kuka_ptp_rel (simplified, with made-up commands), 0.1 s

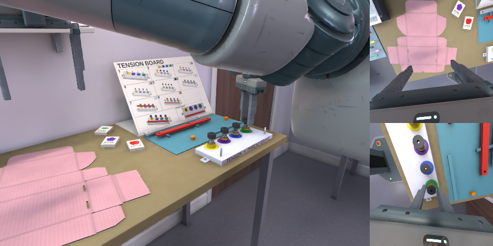R joints 86 44 -96 130 -98 85 -168, 457 -183 63, 0 0 -100, 96 -28 0, 37. L joints 138 74 -123 113 106 -98 36, 471 473 271, 0 0 -100, 0 -100 0, 128. Torso joints 672. Base. Camera -106 539 380, 75 -56 -35, -60 -80 0

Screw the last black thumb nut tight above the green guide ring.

R: GRIP(0.0)
